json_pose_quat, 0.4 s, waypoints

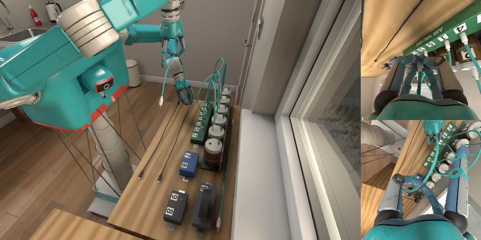R 405 97 410, 2 8 -100, 97 -24 0, 1, tips 0 -7 112, 83 0 119, 0 8 112, -75 0 122. L 429 211 116, 46 -39 -80, 11 92 -38, 7, tips 0 9 122, 11 0 123, 0 -12 123, -10 0 122. Base. Camera 628 -539 672, -24 72 -66, 96 29 -4
{"right": {"position": [0.405, 0.097, 0.410], "rotation": [0.024, -0.787, -0.615, -0.032], "gripper": 0.001, "thumb": [0.000, -0.007, 0.112], "index": [0.083, 0.000, 0.119], "middle": [0.000, 0.008, 0.112], "ring": [-0.075, 0.000, 0.122]}, "left": {"position": [0.429, 0.211, 0.116], "rotation": [0.242, 0.007, 0.949, -0.201], "gripper": 0.007, "thumb": [0.000, 0.009, 0.122], "index": [0.011, 0.000, 0.123], "middle": [0.000, -0.012, 0.123], "ring": [-0.010, 0.000, 0.122]}, "base": [0.000, 0.000, 0.000]}

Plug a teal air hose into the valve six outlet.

{"right": {"position": [0.444, 0.072, 0.333], "rotation": [0.020, -0.817, -0.576, -0.008], "gripper": 0.000, "thumb": [0.000, 0.002, 0.106], "index": [0.085, 0.000, 0.117], "middle": [0.000, -0.005, 0.102]}, "left": {"position": [0.473, 0.205, 0.127], "rotation": [0.204, -0.180, 0.951, -0.148], "gripper": 0.000, "thumb": [0.000, -0.012, 0.108], "index": [-0.018, 0.000, 0.100], "middle": [0.000, 0.018, 0.100], "ring": [0.018, 0.000, 0.101]}}
